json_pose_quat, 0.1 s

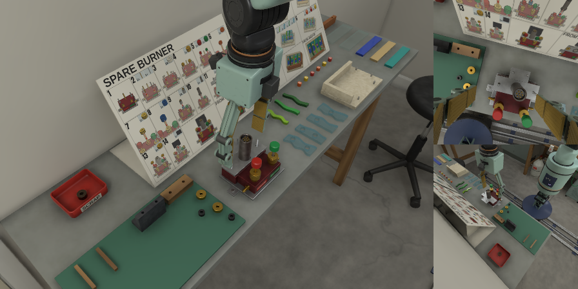R 761 -189 133, 1 0 -100, 11 -99 0, 130. Camera 408 293 753, 46 -51 -73, -74 -67 0
{"arm": {"position": [0.761, -0.189, 0.133], "rotation": [0.002, 0.998, 0.057, 0.007], "gripper": 0.130}}

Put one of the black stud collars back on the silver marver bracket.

{"arm": {"position": [0.737, -0.148, 0.157], "rotation": [0.001, 0.994, 0.109, 0.001], "gripper": 0.090}}
